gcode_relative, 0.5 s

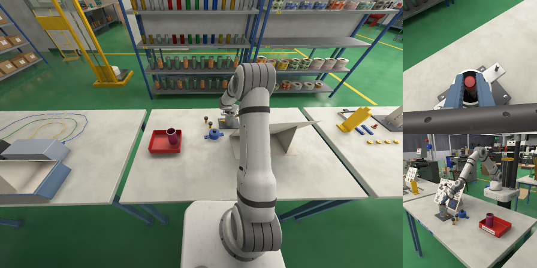R 763 -67 1006, 63 -37 -69, -51 -86 -1, 18. Base. Head 0 49. Camera 3 150 1604, 66 0 -75, 0 -100 0

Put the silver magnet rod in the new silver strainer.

G91 G1 X0.2 Y0.1 Z-4.0 A-0.1 B0.2 C0.0 S0.0
